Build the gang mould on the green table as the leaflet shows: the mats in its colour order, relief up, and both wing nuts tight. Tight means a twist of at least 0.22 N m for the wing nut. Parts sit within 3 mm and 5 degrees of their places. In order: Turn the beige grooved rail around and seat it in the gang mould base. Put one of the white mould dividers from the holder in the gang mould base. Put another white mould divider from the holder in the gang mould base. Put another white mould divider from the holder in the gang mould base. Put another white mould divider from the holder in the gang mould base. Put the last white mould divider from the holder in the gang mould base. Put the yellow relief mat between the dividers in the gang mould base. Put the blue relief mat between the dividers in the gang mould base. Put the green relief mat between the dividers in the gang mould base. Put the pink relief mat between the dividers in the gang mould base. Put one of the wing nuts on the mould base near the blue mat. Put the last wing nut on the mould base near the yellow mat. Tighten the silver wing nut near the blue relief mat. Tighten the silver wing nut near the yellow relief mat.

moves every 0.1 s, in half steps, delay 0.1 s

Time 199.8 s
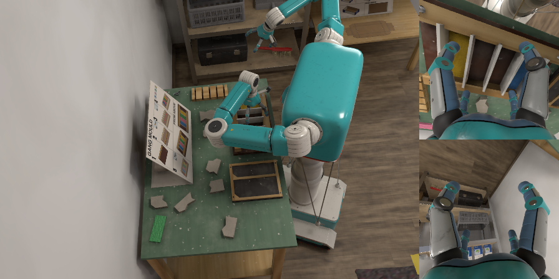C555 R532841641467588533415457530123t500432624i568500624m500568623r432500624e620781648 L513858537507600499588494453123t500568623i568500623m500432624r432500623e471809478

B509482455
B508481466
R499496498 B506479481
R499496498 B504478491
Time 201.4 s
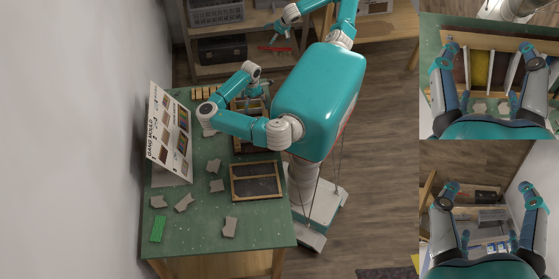C555 R549841647472588538420457542123t500432624i568500624m500568623r432500624e634782642 L515858547507600498580493441123t500568623i568500623m500432624r432500623e465809492

hold
hold
hold
hold
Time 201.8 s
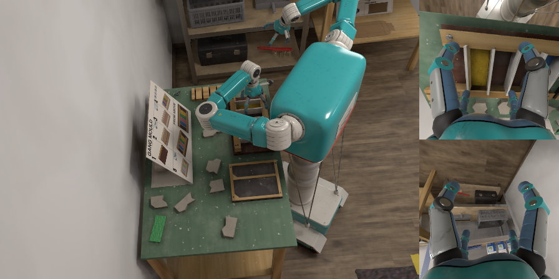C555 R549841647472588538420457542123t500432624i568500624m500568623r432500624e634782642 L514858547507600498580494441123t500568623i568500623m500432624r432500623e465809492

hold
hold
L489496482502494501500t500501500i501500500m500498500r498500500
L474492461505484505500
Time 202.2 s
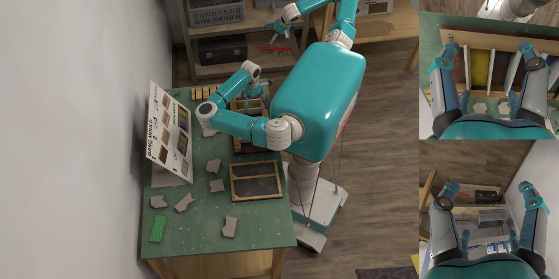C555 R549841647472588537420457542123t500432624i568500624m500568623r432500624e634782642 L513858545506600499582495443125t500569623i569500623m500431623r431500623e464809491

L458488439510476508500i501500500r499500500
L445486421512470507500
L435488407512464507500
L429488400510460506500
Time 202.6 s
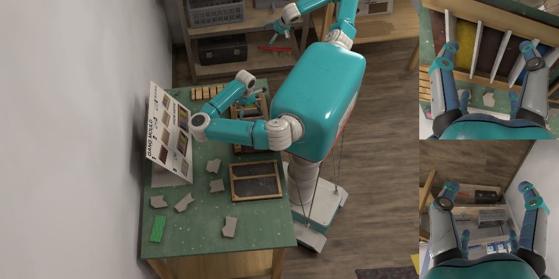C555 R549841647472588537420457542123t500432624i568500624m500568623r432500624e634782642 L502856530500600508592503461126t500570623i570500623m500430623r430500623e456808470

L428490396507460504500
L428490396505460503500
L426494397501458504500
L426496397499458502500
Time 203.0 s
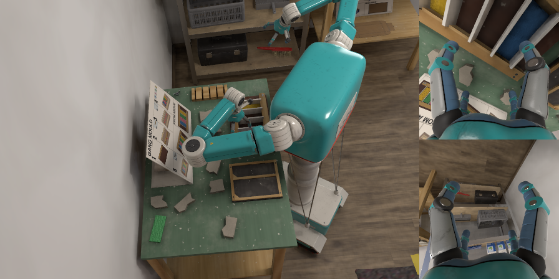C555 R549841647472588537420457542123t500432624i568500624m500568623r432500624e634782642 L486854508494599511599507491126t500570623i570500623m500430623r430500623e454804439

L426498397496458501500
L426498397496460499500
L426498397498460500500
L426498397499458502500
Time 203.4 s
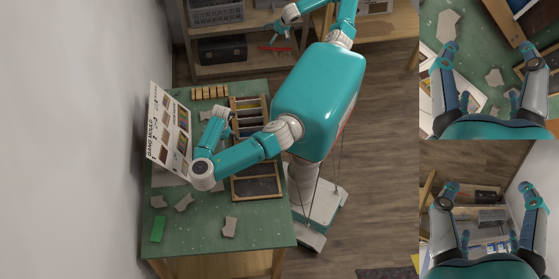C555 R549841647472588537420457542123t500432624i568500624m500568623r432500624e634782642 L470854485492599507597507522126t500570623i570500623m500430623r430500623e465793410

L426496397499458502500
L425496399499460502500
L425498399499460502500
L424498397499458502500
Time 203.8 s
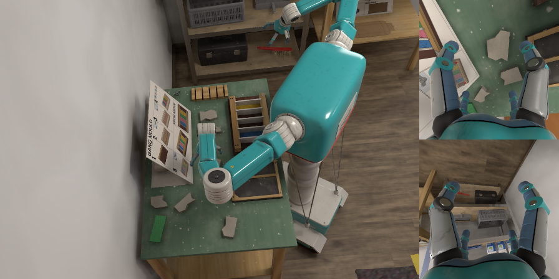C555 R549841647472588538420457542123t500432624i568500624m500568623r432500624e634782642 L453854463488599503586509550126t500570623i570500623m500430623r430500623e479780395

L424498397499458504500
L426498397499458504500
L427498399501460504500
L425500399501460504500
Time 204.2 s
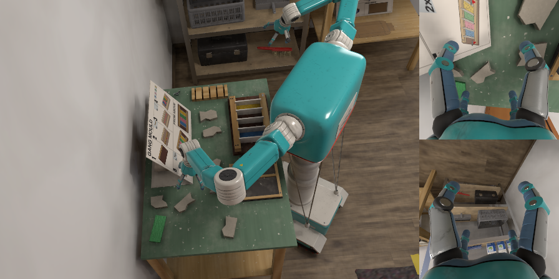C555 R549841647472588538420457542123t500432624i568500624m500568623r432500624e634782642 L437854441486599499566510574126t500570623i569500623m500430623r430500623e488771391

L424500397502458500500
L424502397503460497500
L424506397504460493500
L427508399505460488500
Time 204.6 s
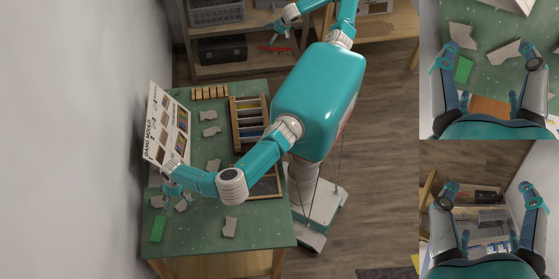C555 R549841647472588538420457542123t500432624i568500624m500568623r432500624e634782642 L421855418489599497541507591126t500570623i569500623m500430623r430500623e487773391

L434508412507464488500
L444506426505470488500
L460510446502480491500e466538521
L475518465501488496500
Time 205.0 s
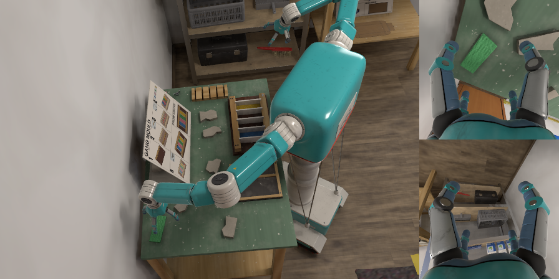C555 R549841647472588538420457542123t500432624i568500624m500568623r432500624e634782642 L409858402499600500520500598126t500570623i569500623m500430623r430500623e479783394

L485522481500492498500
L495526489
L499528496
L500528498
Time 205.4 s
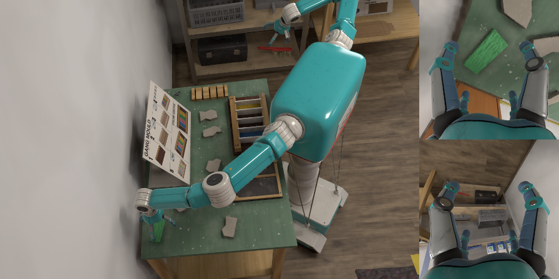C555 R549841647472588538420457542123t500432624i568500624m500568623r432500624e634782642 L407863399500600500516500599126t500570623i569500623m500430623r430500623e476788396

L500528500
L502524500
L502516500
L502508500
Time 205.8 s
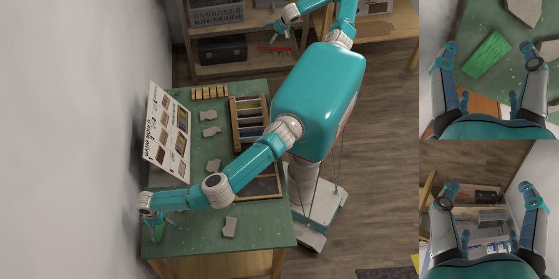C555 R549841647472588538420457542123t500432624i568500624m500568623r432500624e634782642 L407869399500600500517500599126t500570623i569500623m500430623r430500623e476790397

hold
L500500500
hold
hold
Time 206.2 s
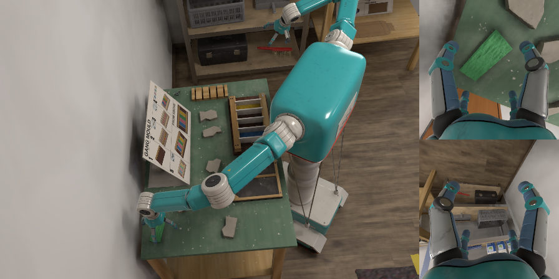C555 R549841647472588538420457542123t500432624i568500624m500568623r432500624e634782642 L407870399500600500517500599126t500570623i569500623m500430623r430500623e475791397

hold
L490504501500498500500
L480514501
L482526502500498500500
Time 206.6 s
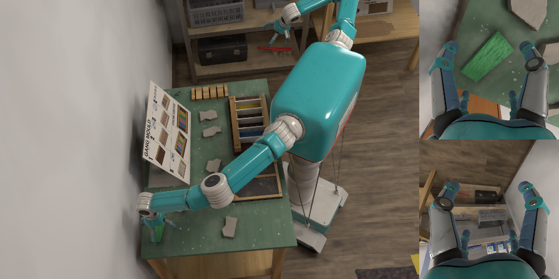C555 R549841647472588538420457542123t500432624i568500624m500568623r432500624e634782642 L405871399500600500516500599126t500570623i569500623m500430623r430500623e474794399

L494532501
L502532500
L501528498
L500516498
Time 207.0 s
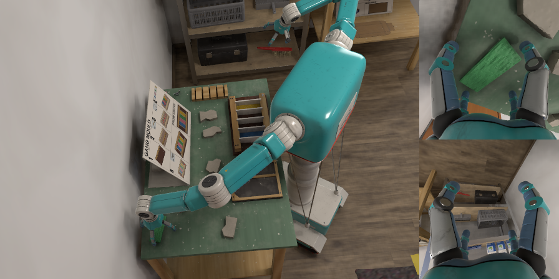C555 R549841647472588538420457542123t500432624i568500624m500568623r432500624e634782642 L404878400500600500515500599126t500570623i569500623m500430623r430500623e472798401

hold
hold
Lt500495500i496500500m500504500r504500500
Lt500488500i488500500m500511500r511500500
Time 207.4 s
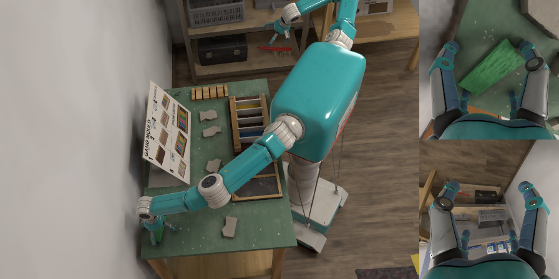C555 R549841647472588538420457542123t500432624i568500624m500568623r432500624e634782642 L404879400500600500515500599121t500566623i567500624m500432624r433500624e472799401

Lt500488500m500511500r511500500
Lt500496500i491500499m500510499r509500499
Lt500501501i500500501m500505502r500500501
Lt500498502i499500502m500508503r501500502
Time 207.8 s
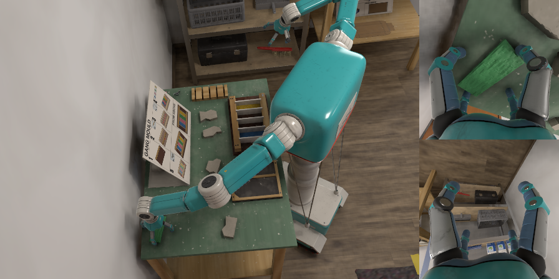C555 R549841647472588538420457542123t500432624i568500624m500568623r432500624e634782642 L404879400500600500515500599114t500564623i557500623m500437623r442500623e472799401

Lm500505503
Lt500491501i493500500m500509501r507500500
hold
Lt500492500
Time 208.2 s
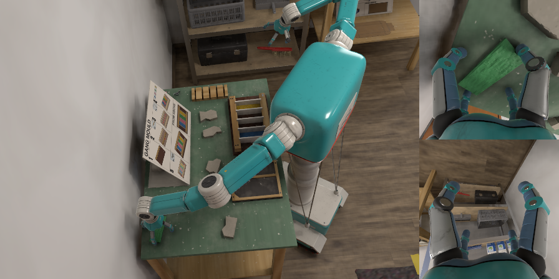C555 R549841647472588538420457542123t500432624i568500624m500568623r432500624e634782642 L404879400500600500515500599113t500563624i553500625m500436624r445500625e472799401

Lm500511501r501501500
L502496500r499501500
L502476500
L500454500r502500500
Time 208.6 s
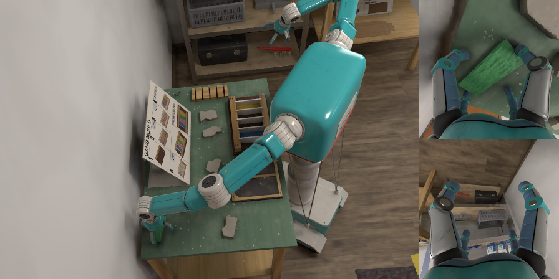C555 R549841647472588538420457542123t500432624i568500624m500568623r432500624e634782642 L404878399500600500515500599113t500563623i552500624m500437623r446500624e472798400

L500438500
L502432500
L506430500499502502500
L513432501497502505500
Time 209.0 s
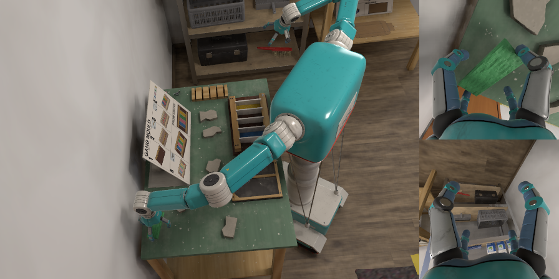C555 R549841647472588538420457542123t500432624i568500624m500568623r432500624e634782642 L404864400499600499516501599113t500563623i552500624m500437623r448500624e475790398

L534446504495506512500
L553462507491510521500
L570472509486512526500
L582474512482514527500
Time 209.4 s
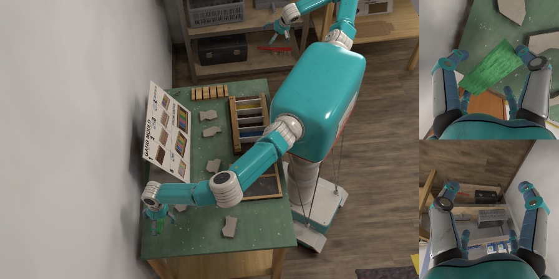C555 R549841647472588538420457542123t500432624i568500624m500568623r432500624e634782642 L414855401484598492521511597113t500563623i552500624m500437623r448500624e487773390

L591476516481516530500
L601478518481518530500
L616478520480520526500e579420509
L617482536482524517500
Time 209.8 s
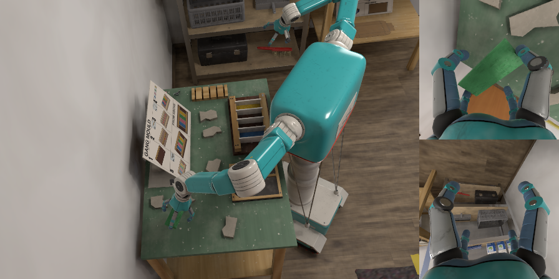C555 R549841647472588538420457542123t500432624i568500624m500568623r432500624e634782642 L438850405460590480531533589113t500563623i552500624m500437623r448500624e504754391

L599490564489526505500
L568496588497528497500
L526498611503530495500
L499498624505530497500
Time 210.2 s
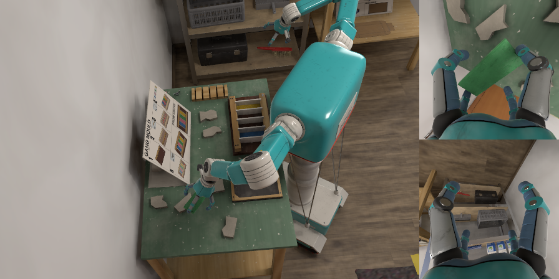C555 R549841647472588538420457542123t500432624i568500624m500568623r432500624e634782642 L449849423457589486547535581113t500563623i552500624m500437623r448500624e508751391

L485498628508528498500
L483498628508528500500
L487498629509528502500
L496498629509528502500
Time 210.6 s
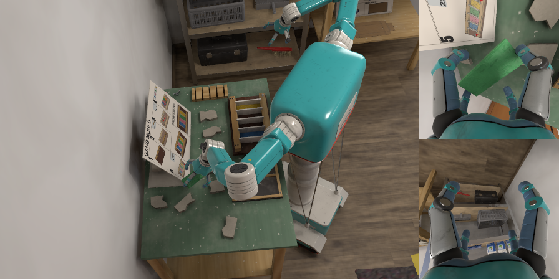C555 R549841647472588538420457542123t500432624i568500624m500568623r432500624e634782642 L446849451456590500563531571113t500563623i552500624m500437623r448500624e491767390

L508498628508528500500
L522496627508528500500
L535496623508528500500e422586559
L547498620508528498500e427578576
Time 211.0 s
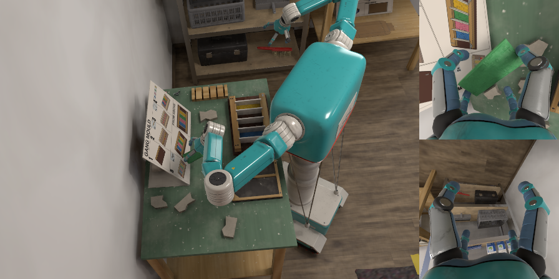C555 R549841647472588538420457542123t500432624i568500624m500568623r432500624e634782642 L450849479458589514577527558113t500563623i552500624m500437623r448500624e473788400

L553498619508528498500e432570590
L560498615507528496500e441568600
L565496609507528496500
L576498603505528497500
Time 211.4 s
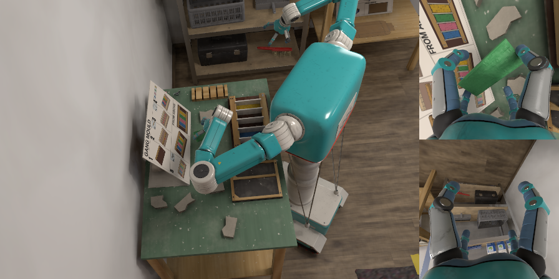C555 R549841647472588538420457542123t500432624i568500624m500568623r432500624e634782642 L463849504464589527588522542113t500563623i552500624m500437623r448500624e460803421

L591502590500526498500
L601506582487524499500
L607510578473522499500e489514684
L604514575463518499500e505470697
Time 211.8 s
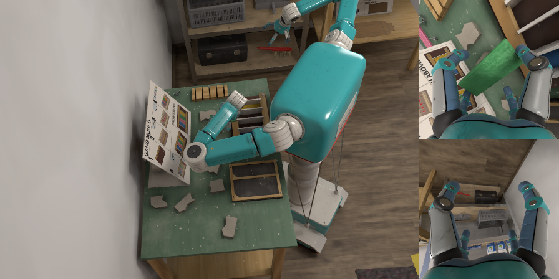C555 R549841647472588538420457542123t500432624i568500624m500568623r432500624e634782642 L483851523471592525594524524113t500563623i552500624m500437623r448500624e454810454

L595516567459516502500e522442684
L579516552466512503500e536440650
L559514539475510500500e537450606
L537516526483506498500e529474565
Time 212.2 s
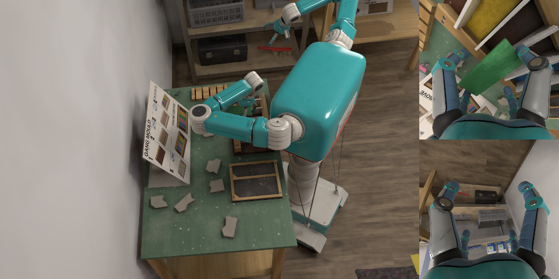C555 R549841647472588538420457542123t500432624i568500624m500568623r432500624e634782642 L500855535471596503595529508113t500563623i552500624m500437623r448500624e461798487

L519520512491504498500e516496531
L507520504
L502512501500500498500
hold
